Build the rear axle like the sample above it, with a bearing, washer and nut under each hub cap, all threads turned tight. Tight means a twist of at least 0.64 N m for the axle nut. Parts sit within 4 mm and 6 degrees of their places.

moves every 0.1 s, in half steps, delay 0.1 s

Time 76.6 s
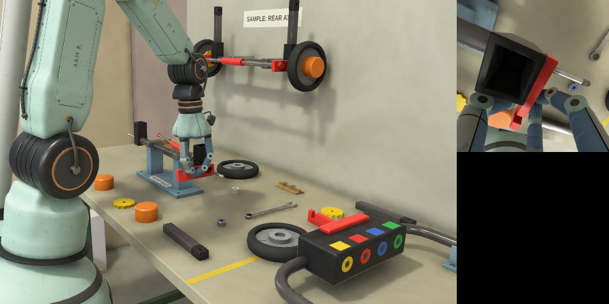C515 R477577499506600497550495414005t500484646i507505645m496506645e434460445

R503502503
R501502501503498503500
R501502501507496507500
R501502499510494510500
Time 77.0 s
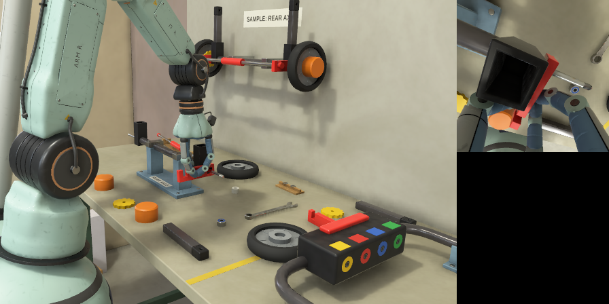C515 R478577500504600499551497414005t500484646i506505644m496506645e435460446

R501500499512492508500
hold
hold
R500500500501500501500
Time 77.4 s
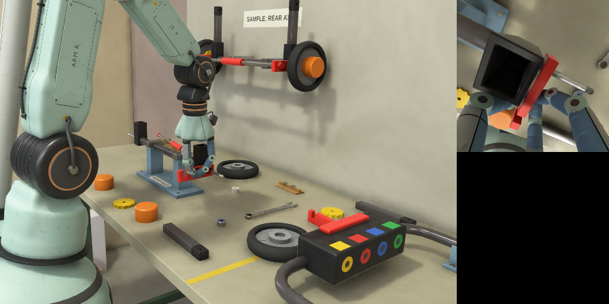C515 R478577500500600505554504416005t500484646i507505644m496506645e434460445

R500500500
hold
hold
R496500504
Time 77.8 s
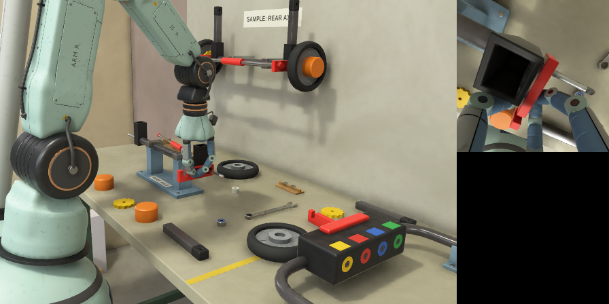C515 R478577500499600506554505416005t500484646i507505644m496506645e434460445

R493500507
R493500510
R495500509
R496500504
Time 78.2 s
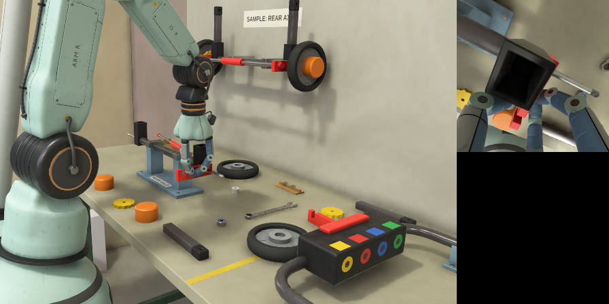C515 R477577502499600506554505416005t500484646i507505644m496506645e434460445

hold
hold
Rt500514493i486491490m515489489
R501500499t500501500i499500500m501500500
Rt500498500i502501500m498501500
